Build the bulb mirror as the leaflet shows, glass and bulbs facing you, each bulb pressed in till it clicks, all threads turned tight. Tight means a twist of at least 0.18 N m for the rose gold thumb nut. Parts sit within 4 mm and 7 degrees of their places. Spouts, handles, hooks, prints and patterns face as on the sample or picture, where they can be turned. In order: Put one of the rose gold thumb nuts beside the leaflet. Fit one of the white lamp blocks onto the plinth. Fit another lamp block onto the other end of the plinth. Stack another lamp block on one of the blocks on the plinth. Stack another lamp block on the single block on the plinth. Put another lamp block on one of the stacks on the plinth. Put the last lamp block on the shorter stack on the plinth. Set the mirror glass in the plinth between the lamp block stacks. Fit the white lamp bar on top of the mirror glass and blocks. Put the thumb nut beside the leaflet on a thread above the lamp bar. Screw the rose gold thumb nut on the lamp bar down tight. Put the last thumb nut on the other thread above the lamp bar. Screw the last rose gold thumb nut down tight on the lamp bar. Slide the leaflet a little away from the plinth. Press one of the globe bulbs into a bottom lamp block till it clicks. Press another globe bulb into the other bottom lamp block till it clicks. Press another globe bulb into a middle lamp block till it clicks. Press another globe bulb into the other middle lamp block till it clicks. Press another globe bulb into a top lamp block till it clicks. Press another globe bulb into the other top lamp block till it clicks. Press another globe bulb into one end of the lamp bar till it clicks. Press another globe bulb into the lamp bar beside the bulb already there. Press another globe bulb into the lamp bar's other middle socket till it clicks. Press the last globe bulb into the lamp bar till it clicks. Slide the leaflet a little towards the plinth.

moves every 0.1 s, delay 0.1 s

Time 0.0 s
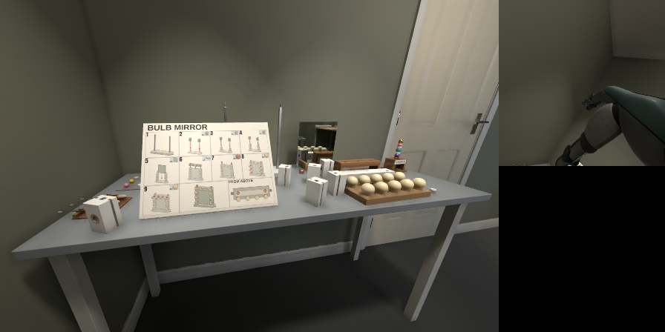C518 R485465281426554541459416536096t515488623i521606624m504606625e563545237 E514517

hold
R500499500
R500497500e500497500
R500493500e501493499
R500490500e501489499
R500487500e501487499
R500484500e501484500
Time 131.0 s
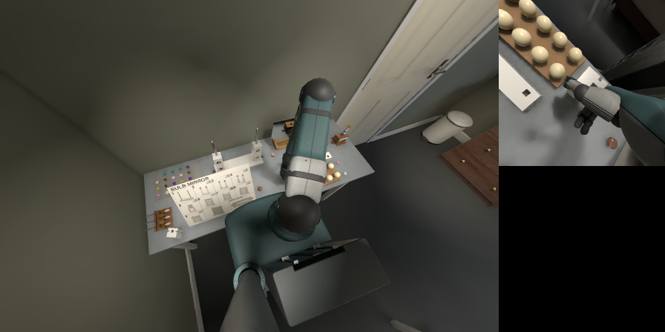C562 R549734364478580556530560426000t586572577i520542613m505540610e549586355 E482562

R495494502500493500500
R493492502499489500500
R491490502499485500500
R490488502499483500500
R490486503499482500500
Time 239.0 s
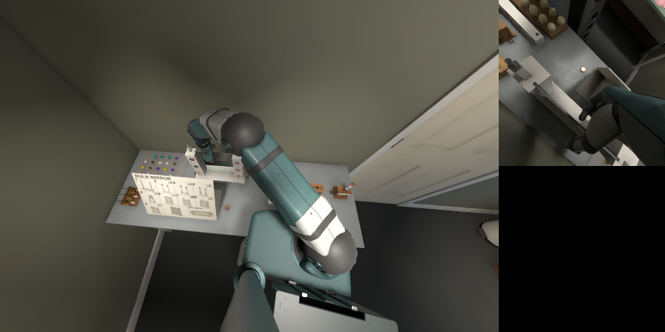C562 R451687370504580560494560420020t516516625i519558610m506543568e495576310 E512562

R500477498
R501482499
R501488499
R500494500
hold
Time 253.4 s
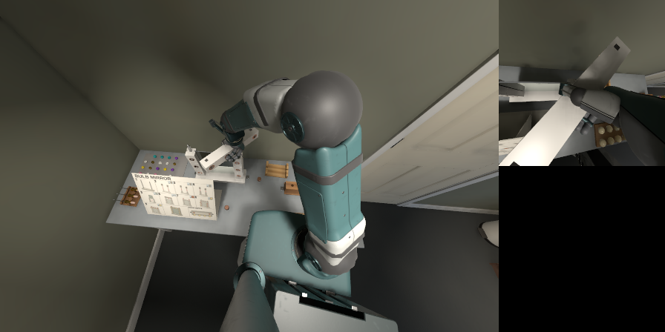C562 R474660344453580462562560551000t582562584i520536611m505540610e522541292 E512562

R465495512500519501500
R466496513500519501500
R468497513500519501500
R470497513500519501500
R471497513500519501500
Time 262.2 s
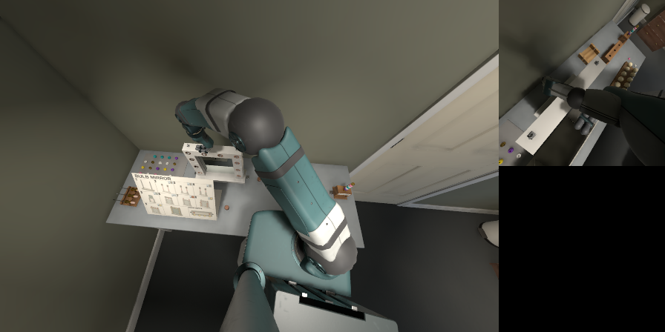C562 R440661359441581505580559492000t604535576i520540613m505540610e502558300 E512562

Rt496493509i499508506m499504503
Rt483478526i498529514m499515510
Rt456464541i499545515m497538516
Rt425462538i502549507m498550514
R500500500t429474522i503538498m500549506
Rt456487507i503523496m502531500
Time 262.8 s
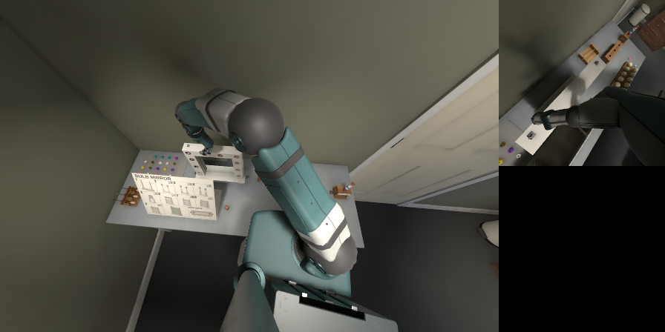C562 R440661359441581505580559492062t565501617i518583629m503573626e502558300 E512562

Rt485495500m502517498
Rt492498499
Rt494505501i500494501m500496499
R501504497500498500500t495514501i500488500m500489499
R502508494501496501500t498516501i500490500m500489500
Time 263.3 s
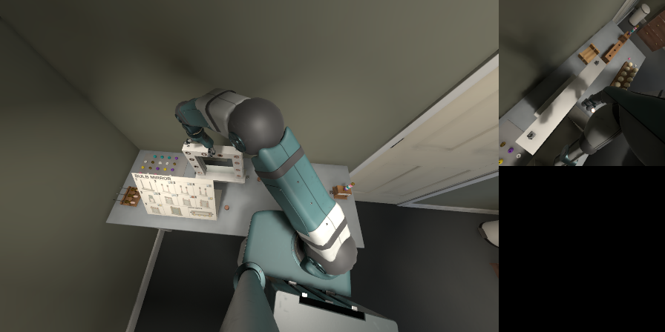C562 R440661359441581505580559492096t516490624i521600626m504602625e502558300 E512562

R504516488501494501500t499513500i500494499m500488500
R507524483501491502500t500511500i500492499m500488500
R509534480502487502500t500513500i500489500m500488500
R512541480503485503500t500513500i500489500m500488500
R514546482504483503500t500511500i500488500m500488500
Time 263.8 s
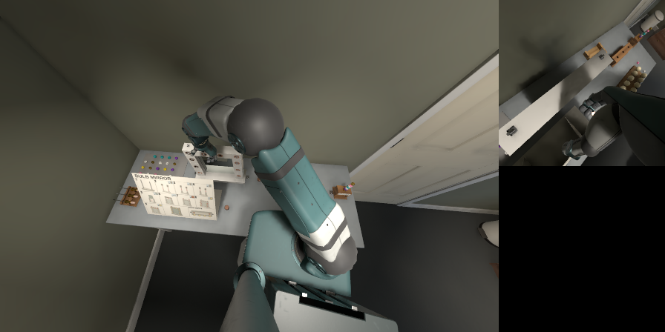C562 R442672352439579498579561505061t515510625i521586625m504585625e501557300 E512562

R514548486505482504500t500501500i500498500m500499500
R514547490505482503500t501511498i500491499m500496499
R514543494506483503500t500500499i500498500m500499500
R513538497506483503500t501512498i500490498m500493499
R511533498506482502500t499498501i500499500m500497500
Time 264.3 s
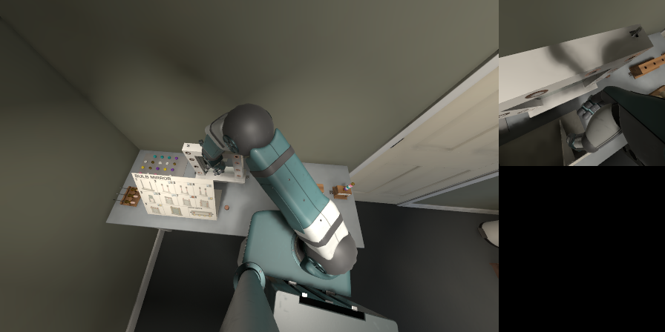C562 R450698344437576484567564538037t516522623i521574625m504575625e498567306 E512562

R509528498506482501500t500507499i500495499
R508525497506482501500t499495501i500503501m500500501
R508522495507483501500
R507519493507483501500
R507517492507483500500
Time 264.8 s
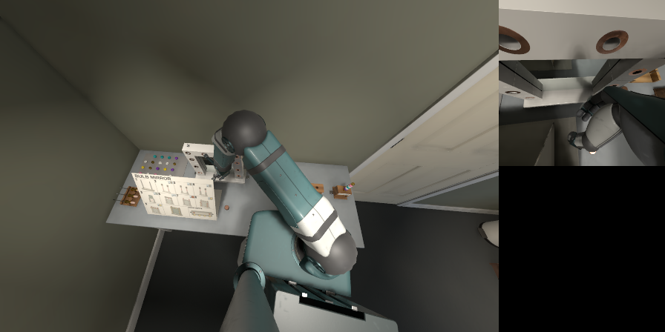C562 R454712342443577473551559562034t515523624i521572625m504573625e496574310 E512562

R506516492507482500500
R505515491507482500500
R505515490508483500500
R505514490508483500500
R506514489508483499500
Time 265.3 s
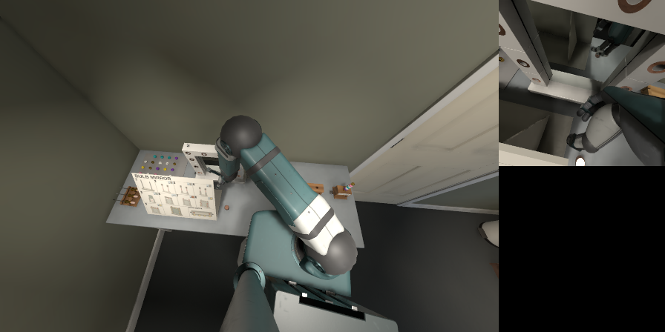C562 R458721337454582466524548584037t515521624i521573625m504573626e493581312 E512562

R506513489508483499500
R505513489508484499500
R505513489509484499500
R506513488509484499500
R506512488509484499500
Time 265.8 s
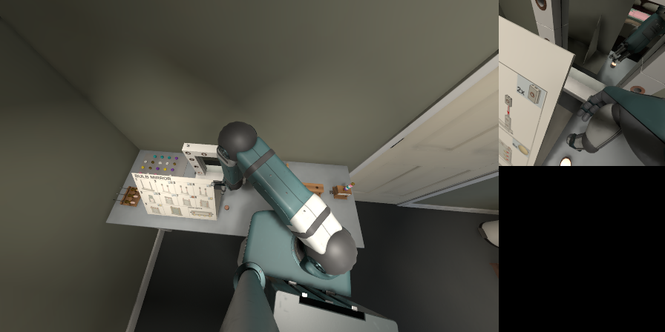C562 R461728331465587467499535594037t515521624i521573625m504573626e491586313 E512562

R506512488510484499500
R505511488510484499500
R505512487510484498500
R505512487510484498500
R506511486510484498500
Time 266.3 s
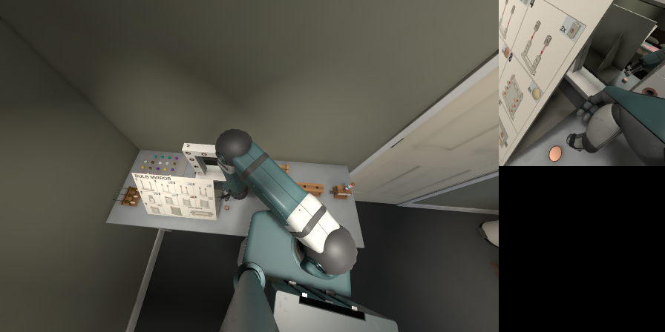C562 R464735325476594474471518594037t515521624i521573625m504573626e489593313 E512562

R506511487510485498500
R506511488510486498500
R505509489509488499500
R504507491507490499500
R503505493505493499500
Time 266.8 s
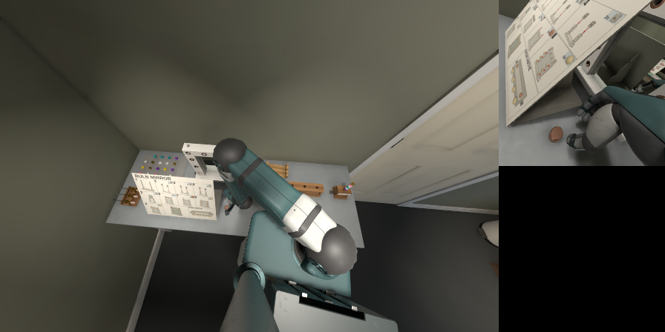C562 R468741319485598487447503585037t515521624i521573625m504573626e485601312 E512562

R502503496503496499500
hold
hold
hold
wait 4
R498502498500499500500
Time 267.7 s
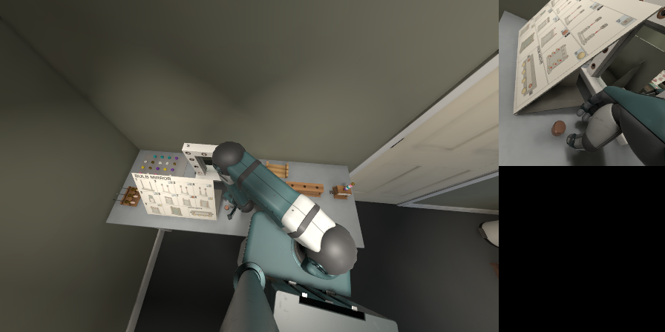C562 R469742318487599491441500581037t515521624i521573625m504573626e485604311 E512562

R495505495
R492508492500497500500
R490511490500496500500
R491514492500497500500
R494514495500498500500
